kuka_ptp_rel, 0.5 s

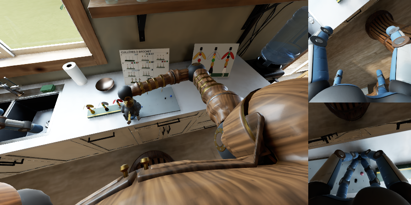R joints 27 71 -103 120 67 -88 66, 471 22 30, 0 0 -100, 87 50 0, 19, tips 0 -19 179, 19 0 179, 0 20 179, -19 0 179. L joints 100 102 -38 144 -40 107 -24, 265 360 484, 0 0 -100, 15 -99 0, 195, tips 0 110 179, 110 0 179, 0 -110 179, -110 0 179. Torso joints 428. Base. Camera 101 -19 749, 52 -17 -84, -30 -95 0

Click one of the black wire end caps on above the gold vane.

R: PTP_REL {A1 0.02, A2 -0.03, A3 -0.05, A4 -0.16, A5 -0.02, A6 0.09, A7 -0.15}
R: GRIP(7.6)
R: SET_thumb({thumb_x 0.0, thumb_y -2.5, thumb_z -0.5})
R: SET_index({index_x -0.9, index_y 0.0, index_z 0.6})
R: SET_middle({middle_x 0.0, middle_y -4.1, middle_z 0.2})
R: SET_ring({ring_x 0.7, ring_y 0.0, ring_z 0.6})
L: PTP_REL {A1 -0.06, A2 0.03, A3 -0.08, A4 -0.05, A5 -0.05, A6 -0.01, A7 0.00}
